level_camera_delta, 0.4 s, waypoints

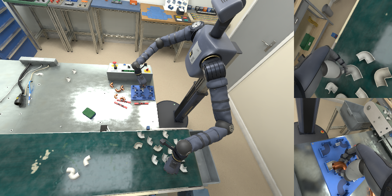R 75 942 777, 0 100 9, 66 7 -75, 16, tips 14 31 124, 23 62 125, 7 63 125, -10 42 59, -22 40 54. L 224 815 82, 11 97 20, 40 -22 89, 0, tips 15 -42 125, 16 -54 126, 7 -44 69, -10 -41 61, -22 -40 55. Base. Camera 1011, 11 83 55, 99 -13 0

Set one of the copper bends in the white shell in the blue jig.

R511500500489485499485t501503499i500498499m500498499r500500500l500500500 L500500500500500500500t501494498i501505498m500500500r500500500l500500500 B500500500
